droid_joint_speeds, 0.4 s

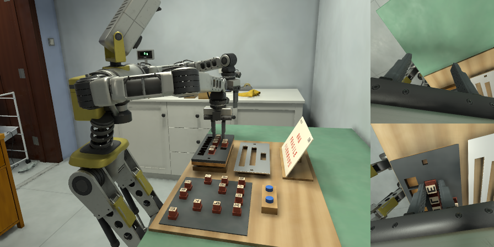R joints 95 0 -102 80 -83 79 -7, 424 69 75, 0 0 -100, 100 -9 0, 26. L joints 86 60 -75 96 89 -102 80, 455 323 153, 0 0 -100, 70 -71 0, 80. Torso joints 377. Base. Camera 505 -1027 448, -19 94 -28, 98 18 -5

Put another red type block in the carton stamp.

[0.08, 0.04, 0.06, 0.03, 0.06, 0.07, -0.01, 0.76, 0.00, 0.00, 0.00, 0.00, 0.00, 0.00, 0.00, 0.27, 0.000, 0.000, 0.000, 0.000]
